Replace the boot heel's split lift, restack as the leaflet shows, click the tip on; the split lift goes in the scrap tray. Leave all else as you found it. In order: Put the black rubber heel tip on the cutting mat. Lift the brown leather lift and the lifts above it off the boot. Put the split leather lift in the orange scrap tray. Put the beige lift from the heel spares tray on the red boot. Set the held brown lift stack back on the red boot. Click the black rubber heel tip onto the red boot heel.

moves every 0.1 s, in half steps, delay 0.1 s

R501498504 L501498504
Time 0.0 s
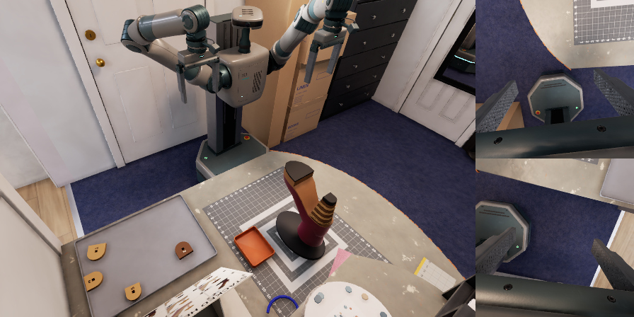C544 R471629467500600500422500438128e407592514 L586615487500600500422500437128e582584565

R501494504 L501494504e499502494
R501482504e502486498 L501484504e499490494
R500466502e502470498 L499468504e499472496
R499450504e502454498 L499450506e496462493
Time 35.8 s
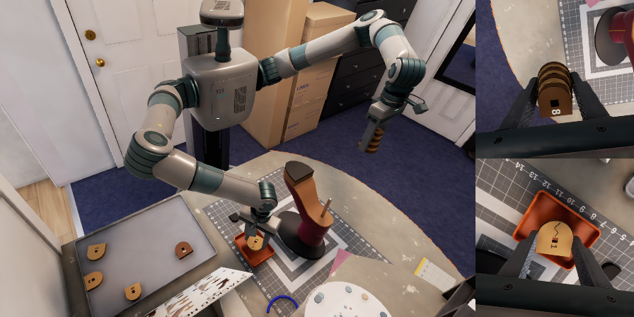C544 R527717364500600500414500551056e450610367 L619641416500600500417500444054e626572501

R498538500500500500513
hold
R498508502
hold
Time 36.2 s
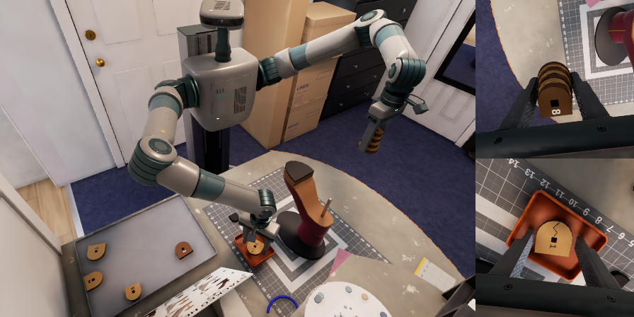C544 R527723364500600500414500551069e452615366 L619641416500600500417500444054e626572501

hold
hold
R498480500
R498458500e497474505
R494428501
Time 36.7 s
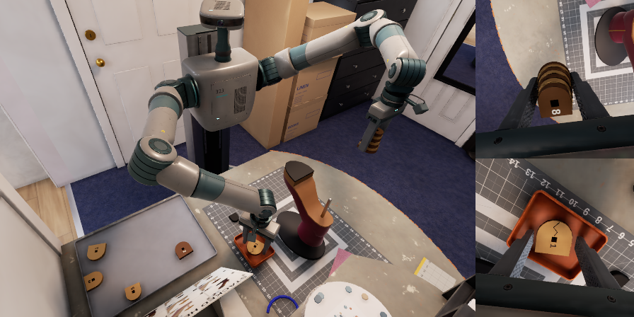C544 R527722364500600500414500551069e452614366 L619641416500600500417500444054e626572501

R485410505
R459414507498494500500
R426434510496488501500
R396462513496484501500
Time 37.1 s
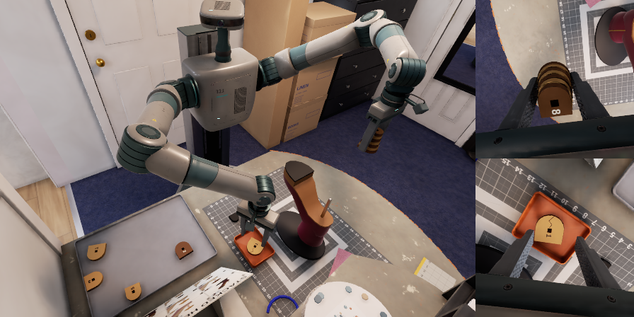C544 R523708365500600499413500550069e447606368 L619641416500600500417500444054e626572501

R379484517497482503500
R371496518497480503500e375520509
R369498519495480503500
R369498519495480503500e365540522
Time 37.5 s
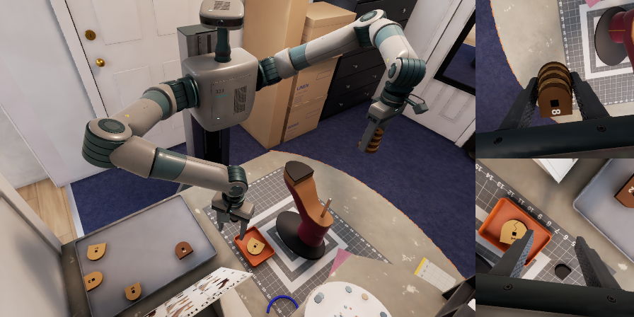C544 R504705367500600497409501541069e426603369 L619641416500600500417500444054e626572501

R369498517495480503500e363546530
R369500517497480503500e364546540
R369500517497480503500e366542552
R370500514497480503500e366554562
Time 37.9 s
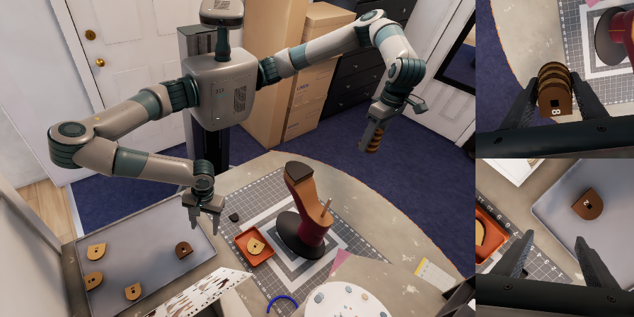C544 R481705370499600493404501529069e400611375 L619641416500600500417500444054e626571501

R369498510495480503500
R369498502497480503500
R368500496497480503503
R370500486498480502500
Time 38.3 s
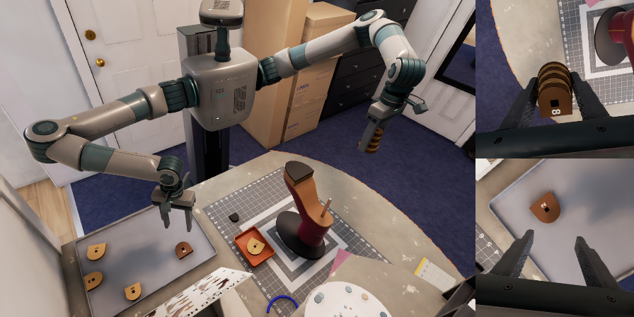C544 R454705371500600490401501514069e375621388 L619641415500600500417500444054e626572501

R371502481498480502500
R372502477500480502500
R372502475500480502500
R371500473500480502500e443560595
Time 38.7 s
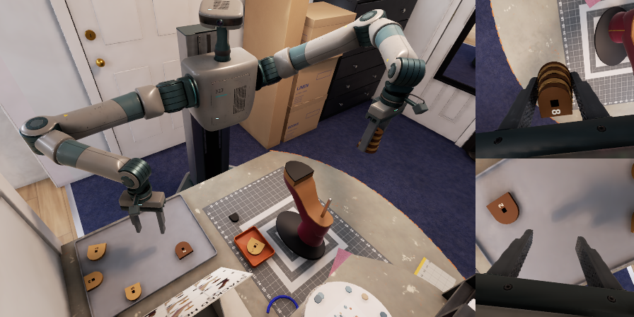C544 R431705368501600490400501502072e355632408 L618641415500600500417500444054e626572500

R373500473498480502500
R373500473498480502503
R374502475498480502500
R378502476498480502500e478534560
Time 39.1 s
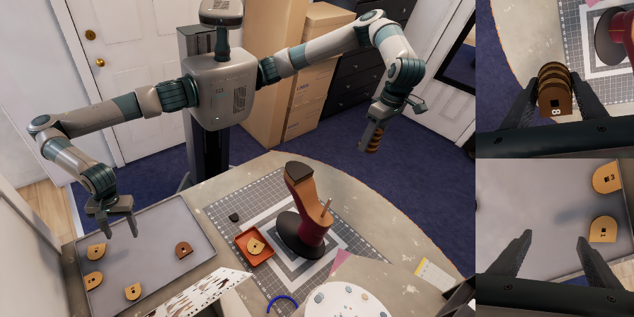C544 R411706363502600490400501491076e346643425 L618641415500600500417500444054e626572500

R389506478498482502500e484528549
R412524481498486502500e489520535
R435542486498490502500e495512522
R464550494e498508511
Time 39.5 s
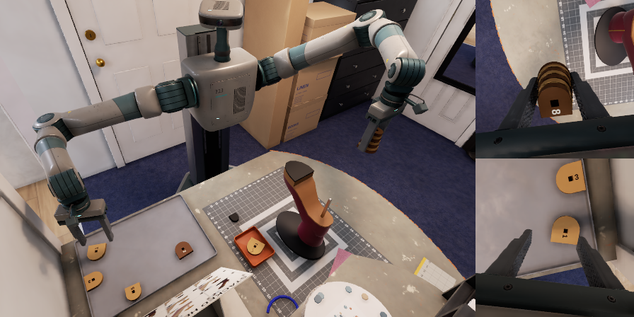C544 R391708359503600490402501480075e342649436 L618641415500600500417500444054e626572500

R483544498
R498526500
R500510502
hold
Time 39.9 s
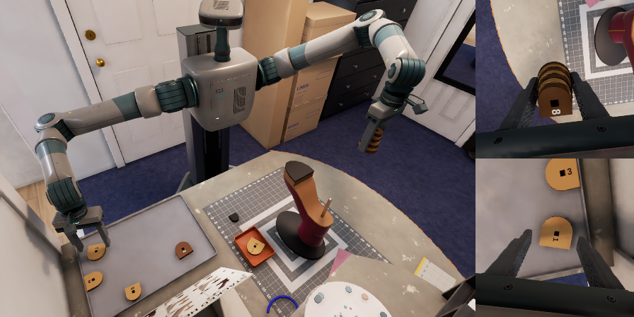C544 R386716357502599490403500477075e341650438 L619641415500600500417500444054e626572500

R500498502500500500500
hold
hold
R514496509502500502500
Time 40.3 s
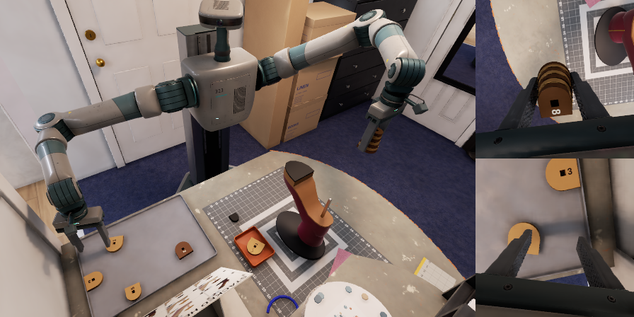C544 R386717357502600490403500477075e341650438 L619641415500600500417500444054e626572500

R529498518506500501500
R547498528511500502500
R557498535513500503500e512480461
R554498533513498503500e512486462
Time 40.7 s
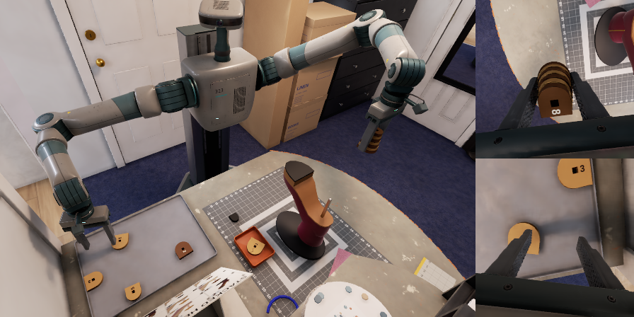C544 R390717360502600494403500477075e342648435 L619641415500600500417500444054e626572500

R541498526e512486469
R522498516506500501500e506494482
Re504494489
hold
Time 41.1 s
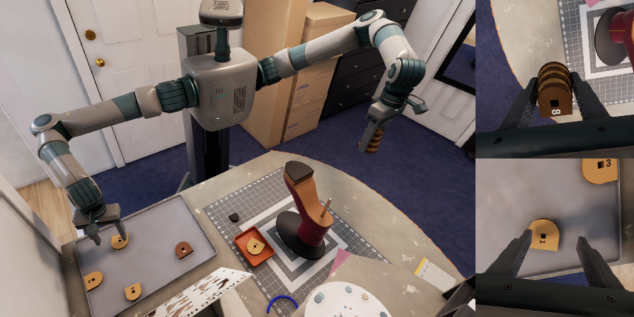C544 R398717364500600500403500477075e344646430 L619641415500600500417500444054e626572500

hold
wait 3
R502496502
hold
hold
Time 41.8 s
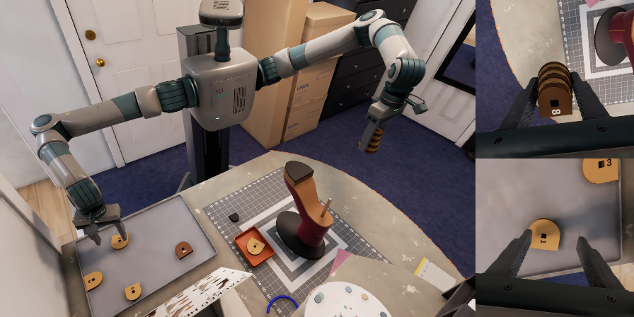C544 R398717364500600500403500477075e344646430 L619641415500600500417500444054e626572500

hold
R510498508498498500500
R519498512
R524498515498496500500
R524496515
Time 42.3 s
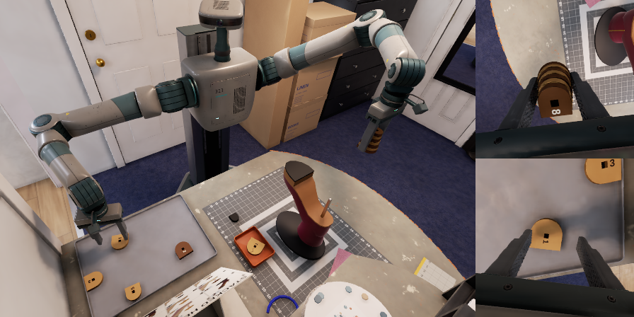C544 R400717365500600500403500476075e344645429 L618641415500600500417500444054e626572500

hold
hold
R501498504
hold
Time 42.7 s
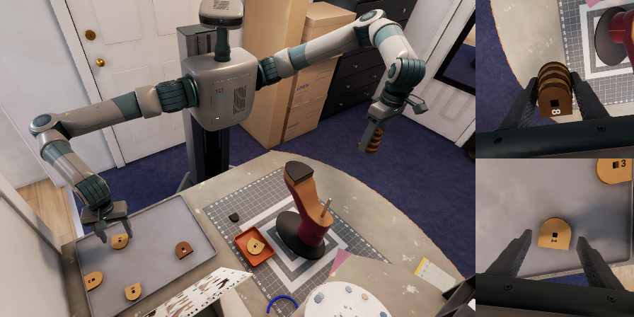C544 R403717367500600499403500475075e344645429 L619641415500600500417500444054e626572500

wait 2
R500512502500498500500
R500526502
R500536502
R500532502
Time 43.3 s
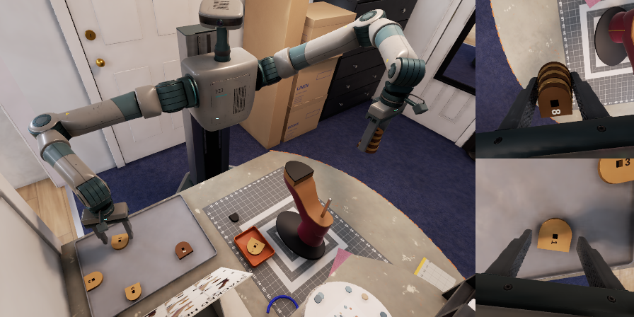C544 R403720367500600500403500474075e344644428 L619641415500600500417500444054e626572500

R500520502500500498500e503490493
Re501490496
R500500502
R500498502500500500460
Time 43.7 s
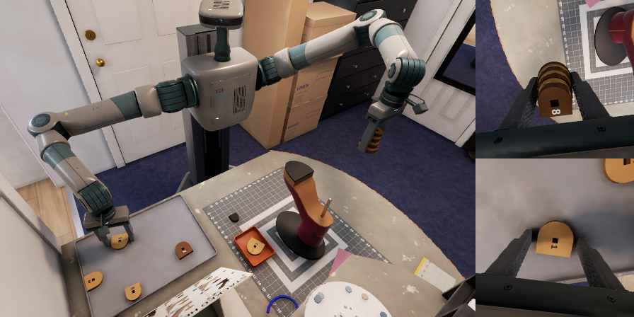C544 R403724367500600500403500474075e344643428 L618641415500600500417500444054e626572500

R500498502500500500460
R500498502500500500460
R500498502500500500490
R500498502500500500490
R500498502500500500490
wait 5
R500478502
R502458502
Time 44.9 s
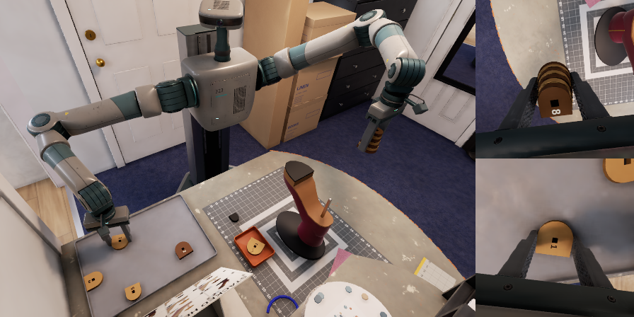C544 R403724367501600500403501474056e344643428 L619641415500600500417500444054e626572500

R513426501
R528406504500498500500
R558402504500496500500
R587414503500494500500
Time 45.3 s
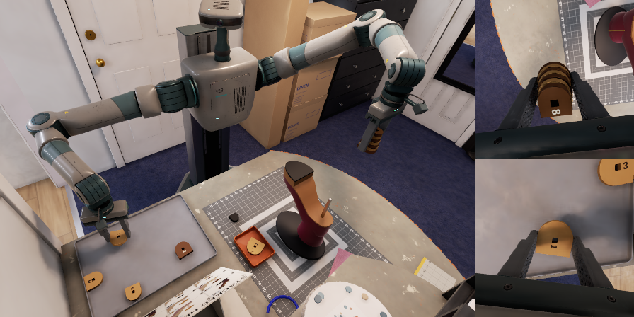C544 R405713367501600500403501474056e344642428 L618641415500600500417500444054e626572500

R607428503500494502500
R615436503500494500500
R618440505500492500500
R620442504
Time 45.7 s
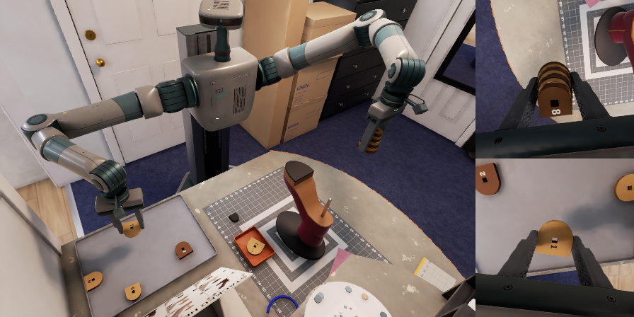C544 R422699367500600500404500471056e351635414 L619641415500600500417500444054e626572500

R620440504502492498500e576440409
R620440504502494498500e585434412
R620440504500492498500e587430419
R618440505500494500500e594428424
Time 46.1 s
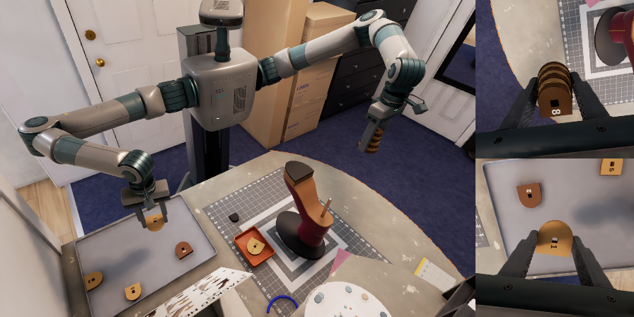C544 R443689367500600500406500466056e364625398 L619641415500600500417500444054e626572500

R618442505500494500500
R620440504500494498500
R620440504500492498500
R620440504
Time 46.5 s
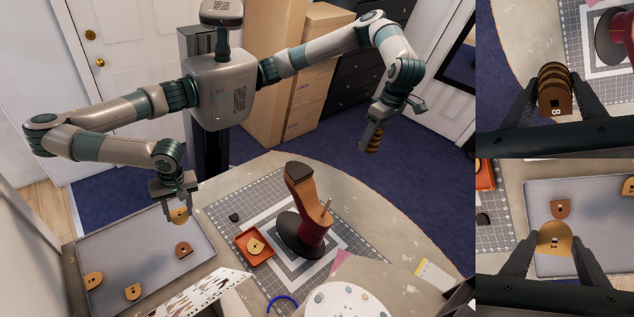C544 R464679367500600500407500463056e381612385 L619641415500600500417500444054e625572500

R617440503500494500500e613438457
R618440505500494498500
R618440505500492498500
R620442504500492498500
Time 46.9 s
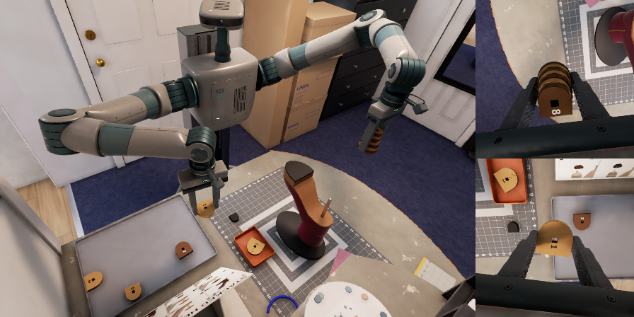C544 R486668368500600500409500459056e401601377 L619641415500600500417500444054e625572501

R619442502500492500500
R617442503500494500500e621454490
R617440503498494498500
R618440505498494498500
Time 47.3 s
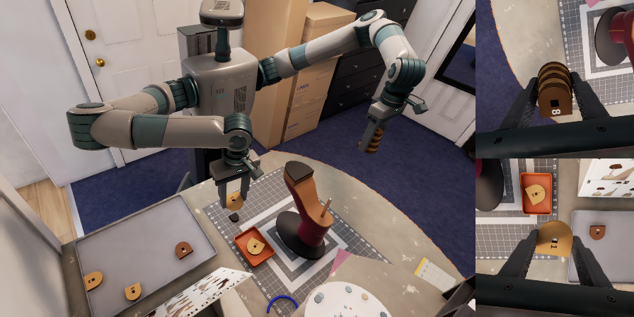C544 R505659368500600501411500455056e422593373 L619641415500600500417500444054e626572501

R618440505500494498500
R620444504500494498500
R621450502500492498500e627476517
R624458503498492498500e630480523
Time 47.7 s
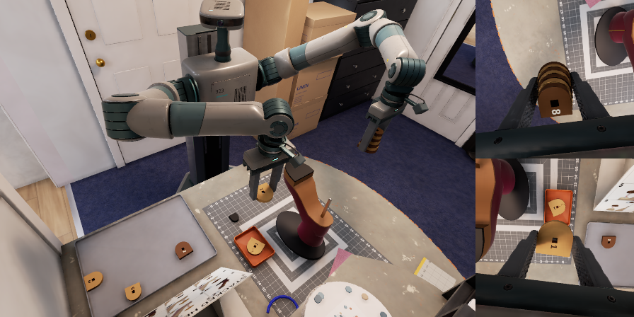C544 R529648368500600501412500452056e444587374 L619641416500600500417500444054e626572501

R624466503498492498500e633488528
R626476505498494498500e636500531
R628486503500494498500e637510537
R628494503500494498500
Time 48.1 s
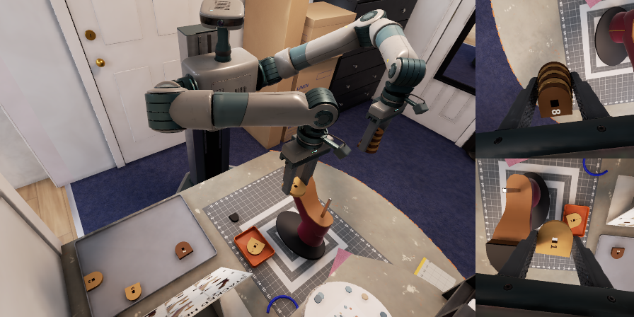C544 R551641369500600501415500448056e467584379 L619641416500600500417500444054e626572501

R615502501498494498500
R597510503498494498500
R566526502
R539542500
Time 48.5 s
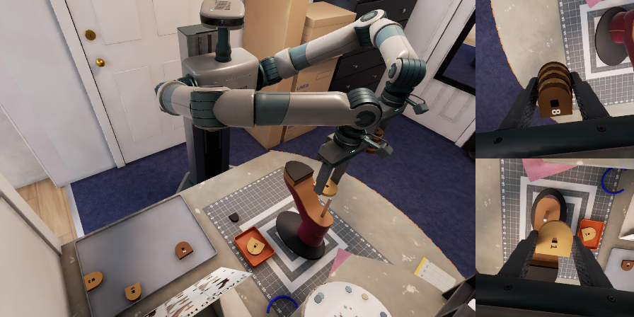C544 R573641369500600501417500444056e490587387 L619641416500600500417500444054e626571501

R514548499
R502542500
R498526500
hold
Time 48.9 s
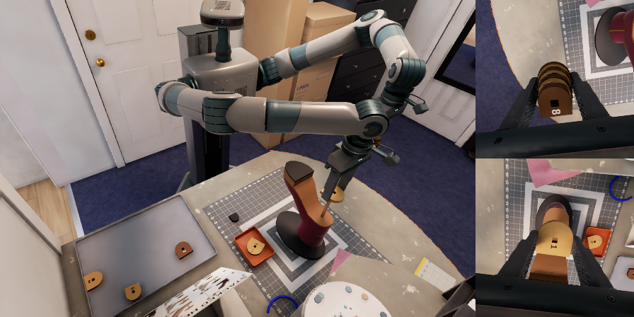C544 R579648369500600500417500444056e495592388 L619641416500600500417500444054e626571501

hold
R496498501
hold
hold
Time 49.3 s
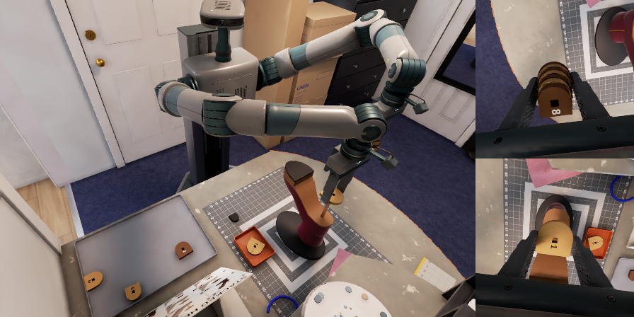C544 R579651369500600500417500444056e495593387 L619641416500600500417500444054e626571501

hold
R494498501
R492498502
hold
hold
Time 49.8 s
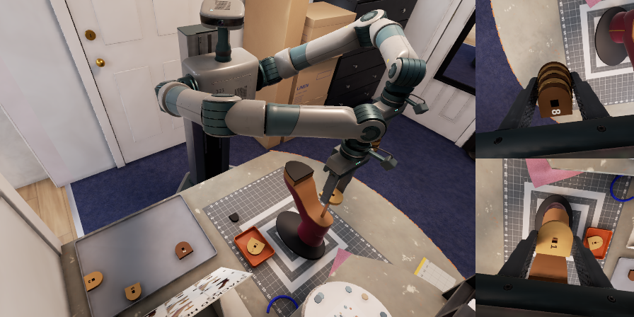C544 R578651369500600500417500444056e495593387 L619641416500600500417500444054e626571501

hold
R496500501
R496504499
R496508499
R496512501
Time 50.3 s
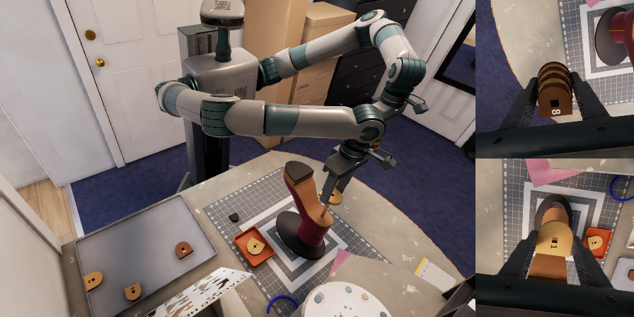C544 R578651369500600500417500444056e494593387 L619641416500600500417500444054e626571501

R496516501
R496518501
hold
hold
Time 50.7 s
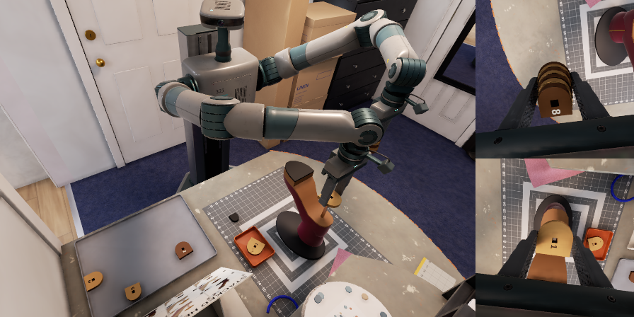C544 R578654369500600500417500444056e494594386 L619641416500600500417500444054e626571501

hold
hold
R498512500
R498528500
R496550501
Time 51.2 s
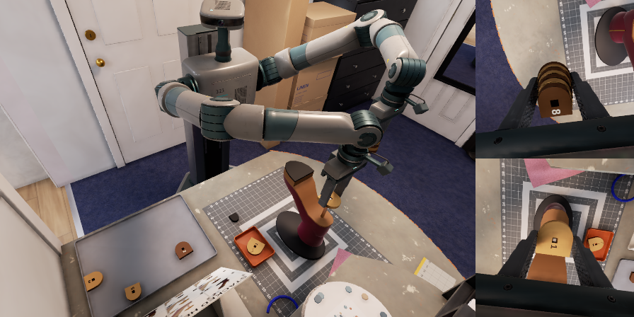C544 R578655369500600500417500444056e494595385 L619641416500600500417500444054e626571501

R496562501e501532487
R496570501e502530489
R496568501e504534489
R498556500
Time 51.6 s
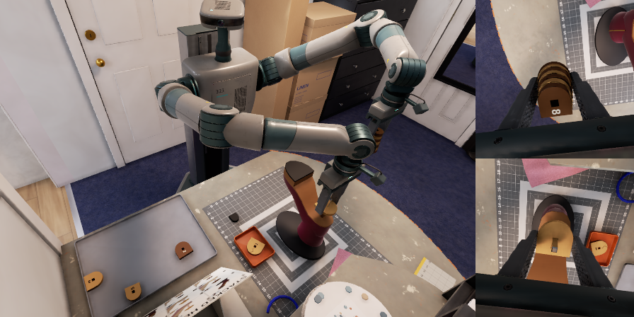C544 R578666369500600500417500444056e493599383 L619641416500600500417500444054e626572501

R496544501
R496532501
R496524501500500500521
R497516503
